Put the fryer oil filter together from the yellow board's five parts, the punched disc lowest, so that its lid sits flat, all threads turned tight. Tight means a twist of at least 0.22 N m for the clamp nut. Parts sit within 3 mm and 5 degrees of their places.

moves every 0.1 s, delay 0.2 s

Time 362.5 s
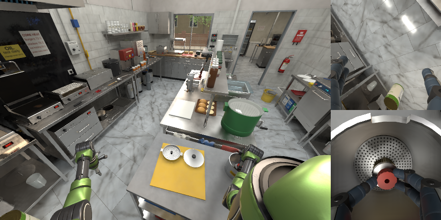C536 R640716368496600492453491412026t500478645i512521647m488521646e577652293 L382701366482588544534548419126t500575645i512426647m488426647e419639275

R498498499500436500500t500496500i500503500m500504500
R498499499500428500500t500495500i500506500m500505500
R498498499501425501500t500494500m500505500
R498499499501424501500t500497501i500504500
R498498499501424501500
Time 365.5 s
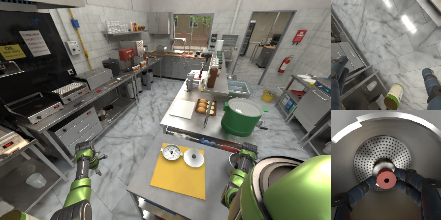C536 R641715368493600494419491443029t500477646i512523647m488523647e575652295 L382701366482588544534548419126t500575645i512426647m488426647e419639276

R499499497500563500500t500510497i500491498m500492498
R500499497500572500500t500511497m500492498
R500499497500576499500t500512496
R499499497500577499500t500513496i500491498m500492498
R499499497499577499500t500512496i500491497
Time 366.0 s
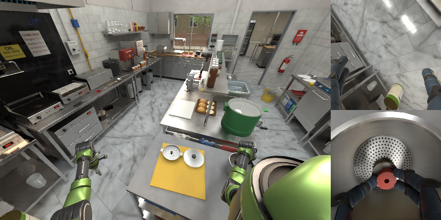C536 R641716368490599502401490513025t500478645i512520646m488521646e577648300 L382701366482588544534548419126t500575645i512426647m488426647e419639275

R498499497499577499500t500511496
R498499497499577500500
R498499498499576500500t500510497i500493498m500493498
R498499498499576501500
R498499498499576501500t500512497i500492498m500493498
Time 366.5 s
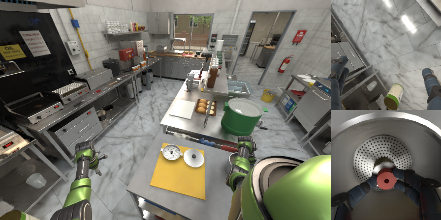C536 R640716368497599510462490592025t500478644i512520646m488520646e585637311 L382701366482588544534548419126t500575645i512426647m488426647e419639276

R497499498499577501500
R497499499499577501500
R497499499500577501500
R498499499500577501500
R498499500501576501500
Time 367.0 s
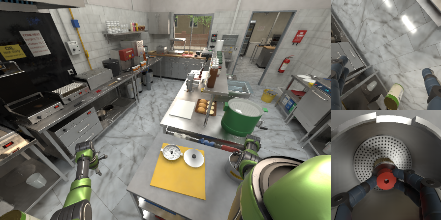C536 R640716368507600507561490579025t500478645i512520646m488520646e596624317 L382701366482588544534548419126t500575645i512426647m488426647e420639276

R498499500501576501500t500511496i500494498m500494498
R498499500501576501500t500510497m500495498
R499499500501577501500
R499499501502577501500t500510497i500493498m500493498
R500499501502577501500t500511497i500492498
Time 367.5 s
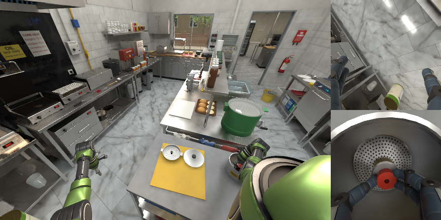C536 R640716368510599498599490487025t500478645i512520646m488521646e594635307 L382701366482588544534548419126t500575645i512426647m488426647e419639276

R500499500502577500500t500512496m500492498
R501499500502577500500
R501499500502577500500
R501499499502576500500t500511497
R501499499502576499500
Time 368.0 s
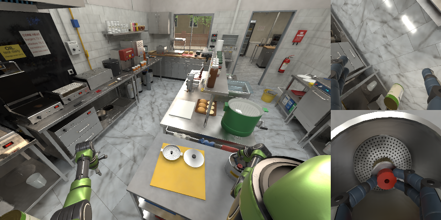C536 R640716368503599490537490408025t500478645i512520646m488521646e584647297 L382701366482588544534548419126t500575645i512426647m488426647e419639275

R501499499502572499500
R501499500502553499500
Rt500510497i500493498m500494498
R500499500501512499500t500509497
Ri500493498
